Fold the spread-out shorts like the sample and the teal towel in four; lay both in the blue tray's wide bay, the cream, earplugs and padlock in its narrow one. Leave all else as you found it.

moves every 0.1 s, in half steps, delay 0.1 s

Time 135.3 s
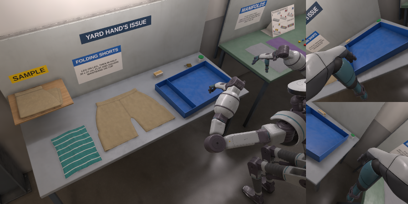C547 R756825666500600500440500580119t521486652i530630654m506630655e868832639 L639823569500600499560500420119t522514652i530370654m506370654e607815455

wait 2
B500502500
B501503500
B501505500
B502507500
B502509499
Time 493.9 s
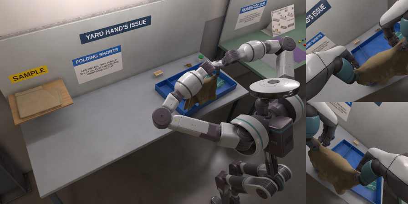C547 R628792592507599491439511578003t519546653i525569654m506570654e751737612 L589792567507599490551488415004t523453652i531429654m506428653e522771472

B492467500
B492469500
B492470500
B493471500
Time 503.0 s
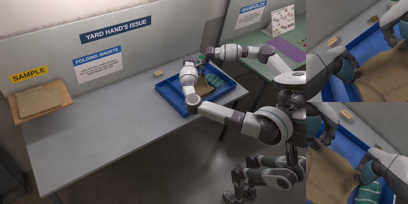C547 R625850665523591467443541571003t520546653i525569654m506570653e737770635 L586851639523591466547459422004t523453652i531429654m506429653e579795522

R485530519500500500500e473516495 L485526522
R486528521499500499500e472518493 L486526521500500500500
R487526518e472518493 L487526518
R488524516 L488524516499500499500
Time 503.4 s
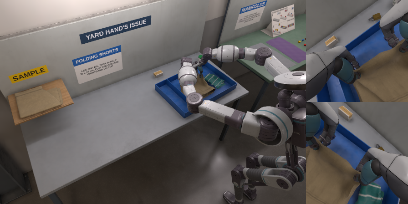C547 R622856669524591466443542571003t520546653i525569654m506570653e732774634 L583856643524591465546458422004t523453652i531429654m506429653e582797526

R488524516500502500500 L488524516
R489522515 L491522517
R489522515499500499500 L489522515499500501500
R491520514 L488520514
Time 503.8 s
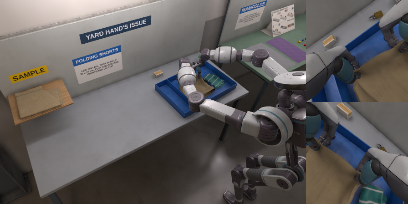C547 R620861672524591465444542571003t520546653i525569654m506570653e727777632 L581861647524590465546457422004t523453652i531429654m506429653e586798531

R491520511 L492520512
R495512507 L495514507
R498504504
hold
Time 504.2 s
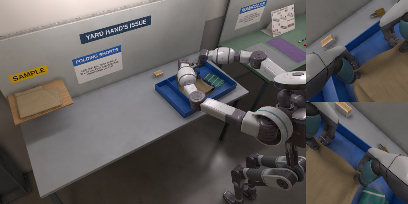C547 R618864674525590465444543571003t520546653i525569654m506570653e723780631 L579865649524590464546457423004t523453652i531429654m506429653e589799534

hold
hold
hold
hold
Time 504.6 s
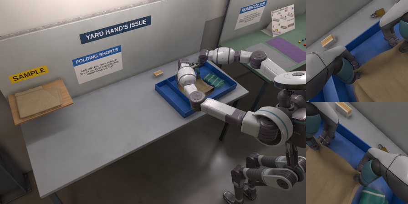C547 R618864674525590465444543571003t520546653i525569654m506570653e723780631 L579864649524590464546457423004t523453652i531429654m506429653e589799534

R497502503 L499502501
hold
hold
hold
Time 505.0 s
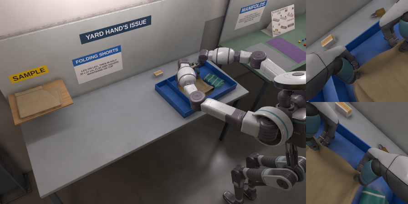C547 R618864674525590465444543571003t520546653i525569654m506570653e722781631 L579865649524590464546457423004t523453652i531429654m506429653e589799534

hold
R501504501504500504500 L500502506504500502500
R501508504508500506500t505526490i504482493m500493497 L500506508508500506500t502477491i498516494m500507497
R501510504514500509500t503510497i504494497m500500499 L498506507514500509500t500493498i499504499m500501500e480504475
R497506506516500512500t502500500i503502500m500502501 L498504504518500511500t499503501i499498500m500497501
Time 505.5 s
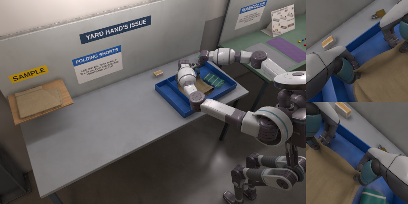C547 R618866675523592468443539572003t520546653i527569655m506570654e724780631 L579866650521592467547461421004t522454652i530429654m506429653e589800533

R496504504518500513500t500495501i502507500m500506501 L496502504519500512500t499508501i500493500m500493501
R496502504518500513500t500497501i501504500m500502501 L498504504516500512500t499505501i500497500m500497501
R497504506516500512500t500494500i501506500m500505500 L497504506515500511500t500507500i500494500m500496500
R495504507515500511500t501497500i501502500m500501500 L497504506515498511500t500503500i500498500m500499500
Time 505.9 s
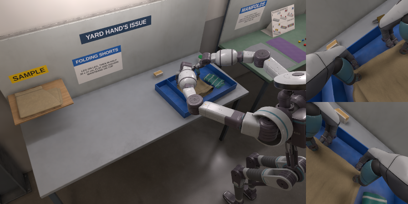C547 R617867676514597480440524576013t521541654i530575655m506575655e730779633 L578866651514597479550475417016t521460653i530424654m506423655e584801527

R495504507514500509500t501494500i500503500m500503500 L497504506514500509500t500505500i500496500m500496500
R496500504511500509500t500497500i499500500m500501500 L497502506512500508500t500501500i500499500m500498500
R497500506510500507500t500495499i499503500m500504500 L496500504511500506500t500504500i500496500m500495500
R497500506510500507500t500498499i500501500m500501500 L497498506511500506500t500501500i500498500m500498500
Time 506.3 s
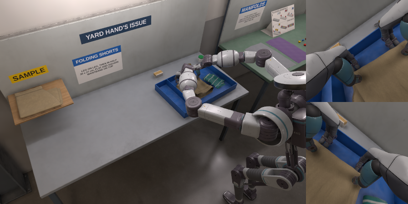C547 R616867678508599489439514578022t521536654i530578655m506578655e734778634 L577867653508599488552485416023t521464653i530420654m506420655e581803523

R496500504508500506500t500496499i500504500m500504500 L497498506510500505500t500505500i500495500m500496500
R497498503508500506500t500499500i500502500m500502500 L498500504507500505500t500502500i500499500m500499500
R497498503507500505500t500497501i500505500m500505500 L497500503507500505500t500505500i500496500m500496500
R498498504506500503500t500495501i500508500m500508500e503492500 L497500503506500503500t500507500i500494500m500493500
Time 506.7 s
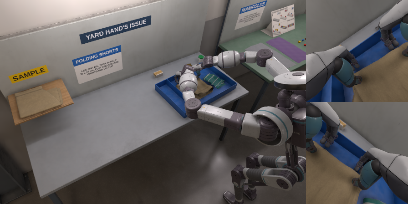C547 R615867679504600495438506578029t521532653i530581655m506581655e736778635 L577867654504600494552492415031t521468653i530416654m505417655e580804520

Rt500492500i500510500m500510500 Lt500509500i500491500m500490500
Rt500492500i500509500m500509500 L500498503501500501500
hold
hold
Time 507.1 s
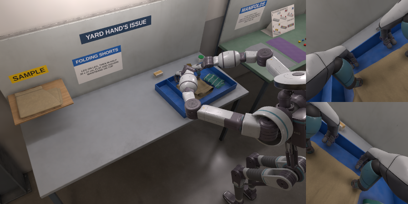C547 R615867680503600496438505579047t521524653i530592655m505592655e736777635 L576867655502600496552495415048t521476653i530408654m505407655e579804519

hold
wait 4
R500486500t501498500i500501500m500501500 L501488499t501501500i500499500
R501472499m500500499 L501474499t501502500i500498500m500499500e493482498
R501456499t500497500i500502500m500502500 L500460497e492474500
